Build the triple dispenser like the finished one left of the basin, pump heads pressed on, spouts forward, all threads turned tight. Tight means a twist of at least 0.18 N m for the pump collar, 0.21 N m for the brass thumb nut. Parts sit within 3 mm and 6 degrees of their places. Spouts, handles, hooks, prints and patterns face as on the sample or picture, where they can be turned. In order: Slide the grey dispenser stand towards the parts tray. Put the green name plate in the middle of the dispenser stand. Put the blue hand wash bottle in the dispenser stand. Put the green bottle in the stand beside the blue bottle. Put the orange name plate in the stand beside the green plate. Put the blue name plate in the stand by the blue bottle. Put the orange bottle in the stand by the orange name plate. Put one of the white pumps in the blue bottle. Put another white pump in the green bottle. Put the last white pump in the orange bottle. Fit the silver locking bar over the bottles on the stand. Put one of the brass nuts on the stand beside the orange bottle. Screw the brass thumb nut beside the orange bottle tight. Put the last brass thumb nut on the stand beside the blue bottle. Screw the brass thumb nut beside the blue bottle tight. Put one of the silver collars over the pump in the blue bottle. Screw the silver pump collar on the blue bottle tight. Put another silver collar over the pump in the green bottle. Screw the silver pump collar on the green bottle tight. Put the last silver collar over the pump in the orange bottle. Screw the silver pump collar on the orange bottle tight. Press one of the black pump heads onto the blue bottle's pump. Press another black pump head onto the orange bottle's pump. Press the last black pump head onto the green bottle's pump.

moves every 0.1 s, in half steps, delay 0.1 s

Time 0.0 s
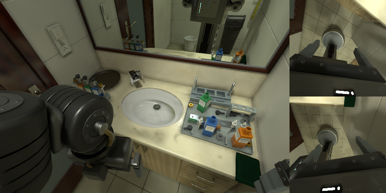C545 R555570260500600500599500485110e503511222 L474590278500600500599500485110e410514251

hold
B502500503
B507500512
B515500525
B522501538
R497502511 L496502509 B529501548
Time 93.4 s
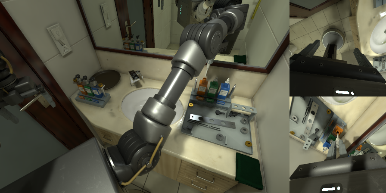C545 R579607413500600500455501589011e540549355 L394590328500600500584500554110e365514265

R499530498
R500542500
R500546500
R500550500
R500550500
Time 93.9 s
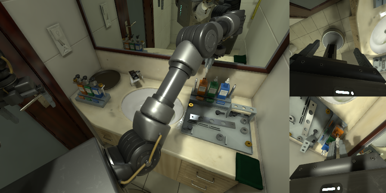C545 R579616413500600499455501589011e537551357 L394590328500600500584500554110e365514265

R500550500
R499550498
R499546498
R499542498
R500534500
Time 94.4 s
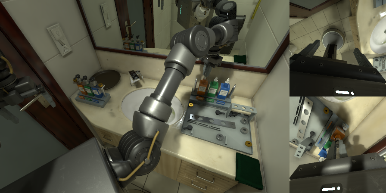C545 R579628413500600500455501589011e534555363 L394590328500600500584500554110e365514265

R500524500
R500512500
hold
hold
R500500500500500500534
hold
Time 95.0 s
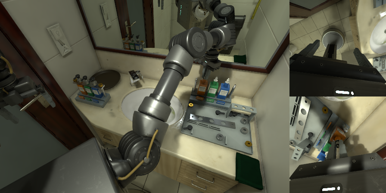C545 R579633413500600500455500589011e533557365 L394590328500600500584500554110e365514265

hold
hold
hold
hold
R499490498
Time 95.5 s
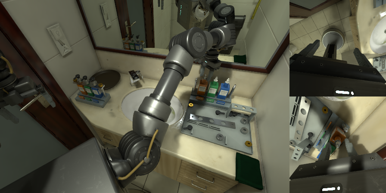C545 R579633413500600500455500589045e533557365 L394590328500600500584500554110e365514265

R495474496
R483478477500506500500
R462500448500518500500
R444524424500530500500
R434538409500536500500
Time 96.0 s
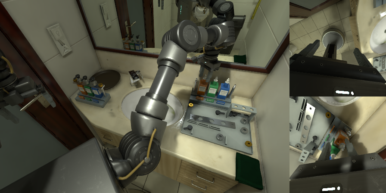C545 R574631406500600500462500592045e526552366 L394590328500600500584500554110e365514265

R439550399500538500500
R458556391500540500500
R490560391498544501500
R525562397498546501500
R558560406498544501500
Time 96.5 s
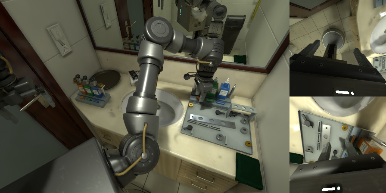C545 R565644380501600500497500600045e506550372 L394590328500600500584500554110e365514265

R581554419498538501500
R589548430500536500500
R586546436500534500500
R565542453500526500500
R537538472
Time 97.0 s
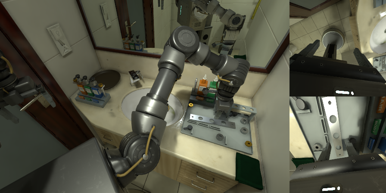C545 R585658362500600500529500596045e527558369 L394590328500600500584500554110e364514265

R515528490
R503518498
R500510500
hold
R499502498
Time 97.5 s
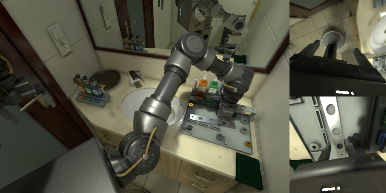C545 R588663359500600500532500595045e534563367 L394590328500600500584500554110e365514265

hold
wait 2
R501510502
R501522502500502500500
R501530502
R500532500
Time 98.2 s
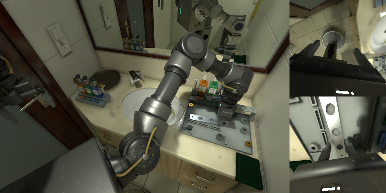C545 R588665359500600500532500595045e535564367 L394590328500600500584500554110e365514265

R500526500
R500518500
R499510498
hold
hold
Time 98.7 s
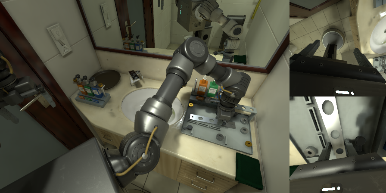C545 R588671360500600500533500595045e537567368 L394590328500600500584500554110e365514265

hold
R500498500500500500486
hold
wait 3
R498500501500500500492
R498492501
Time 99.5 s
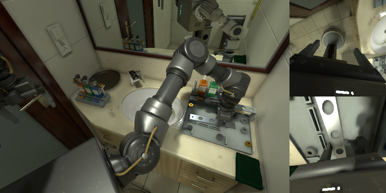C545 R588671359500600500533500595037e537567368 L394590328500600500584500554110e365514265

R498478501
R499454498
R499430498
R505404504
R510384515
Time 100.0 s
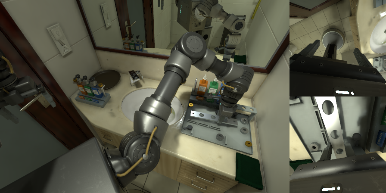C545 R588661360500600500533500595037e534563367 L394590328500600500584500554110e365514265

R525380537
R545392564500502500500
R556414588500506500500
R554430605500506500500
R537438617501506502500
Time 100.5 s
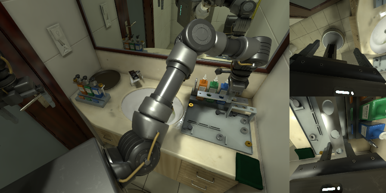C545 R597635374500600499535501594037e535550359 L394590328500600500584500554110e365514265

R516438624502504499500
R501450618503506498500
R494478597
R493512566
R497534531500502500500
